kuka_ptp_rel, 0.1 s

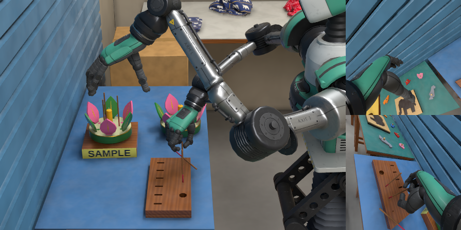R joints 52 63 -73 120 54 -42 16, 427 -122 916, 6 5 -100, 70 71 8, 7, tips 17 31 107, 18 63 108, 7 43 74, -10 41 66, -22 39 59. L joints 91 41 -44 86 60 -104 29, 556 246 1306, 1 0 -100, -100 0 -1, 96, tips 15 12 123, 21 -106 124, 4 -106 125, -13 -107 122, -28 -104 102. Torso joints 334. Base. Camera 396 1381 1831, 3 -88 -47, -100 -3 -1

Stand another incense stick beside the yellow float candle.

R: GRIP(6.9)
